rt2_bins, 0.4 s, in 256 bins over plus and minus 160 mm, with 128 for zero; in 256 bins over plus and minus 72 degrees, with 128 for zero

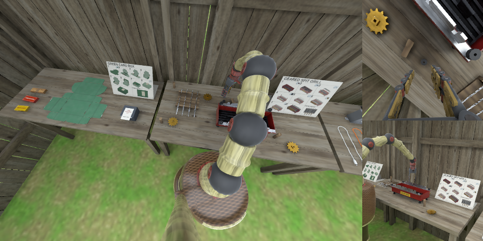R 660 -339 104, -1 -1 -100, -46 89 0, 50. Base. Camera 43 176 922, 46 -9 -88, -18 -98 0

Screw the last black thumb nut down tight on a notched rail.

0 134 135 124 128 128 136 158 128 128 128
